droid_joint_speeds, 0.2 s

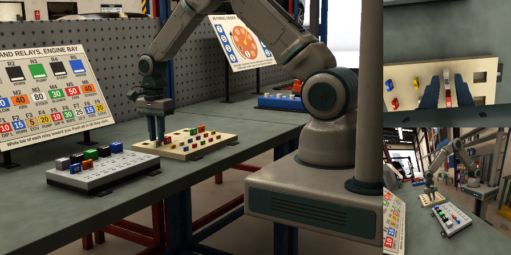R joints -1 40 -1 95 1 46 -90, 607 -2 903, -1 0 -100, 100 -2 -1, 24. Torso joints 524. Base. Camera -342 1062 1247, 59 -78 -22, -80 -60 -4

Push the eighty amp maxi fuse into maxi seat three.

[0.00, 0.08, 0.01, 0.01, 0.00, -0.08, 0.00, 0.78, 0.000, 0.000, 0.000, 0.00]
